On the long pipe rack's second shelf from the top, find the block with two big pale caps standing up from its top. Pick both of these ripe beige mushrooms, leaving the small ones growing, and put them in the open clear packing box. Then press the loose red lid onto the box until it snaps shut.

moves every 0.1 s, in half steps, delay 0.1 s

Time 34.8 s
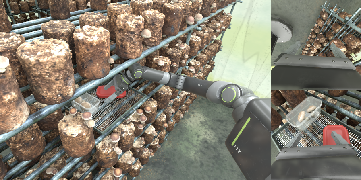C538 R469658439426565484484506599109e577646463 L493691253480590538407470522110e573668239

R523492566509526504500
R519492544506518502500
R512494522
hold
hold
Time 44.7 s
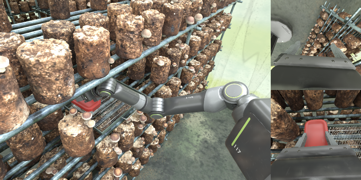C538 R443648422437564543556500583064e538652412 L493691253480590538407470522110e573668239

R503516499
R504518501
R504524501
R502530501
R502536501
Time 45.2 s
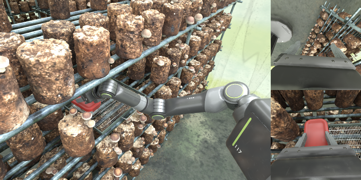C538 R443649421435563543555501583064e539654412 L494691253479590538407470522110e573668239

R502538501
R502540501
hold
hold
hold
R502532504
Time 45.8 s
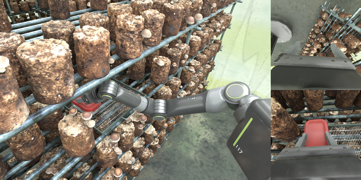C538 R443650421434561544555500583065e539655411 L494691253479590538407470522110e573668239

R502514504
R503500502
R503492502
R503488502
R507488500
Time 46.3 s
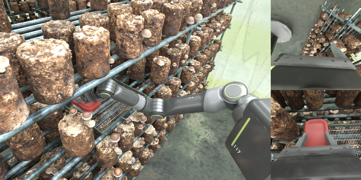C538 R442649421436564543556500583064e538653412 L493691253480590538407470522110e573668239

hold
hold
R502498501
R500498500500500500540
R502498501500500500540
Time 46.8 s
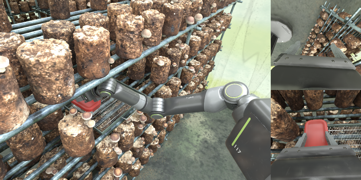C538 R443648421437564543556500583064e538653412 L493691253480590538407470522110e573668239

R504498501500500500540
R504498501500500500540
R504498501500500500529
hold
R503498499
